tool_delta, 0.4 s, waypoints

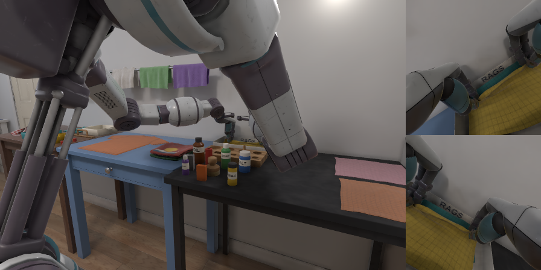R 322 292 1181, 13 96 24, 45 -27 85, 0, tips 22 51 154, 30 69 154, 5 62 154. L 159 294 1267, 10 98 16, -50 19 -85, 0, tips 21 -42 153, 30 -58 154, 6 -58 153. Base. Camera 1120, 0 21 98, 100 1 0

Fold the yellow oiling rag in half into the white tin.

R501508501493499500500t502519493i500490496m501494497 L500496501504499500501t502485495i499510496m501503498 B500500500
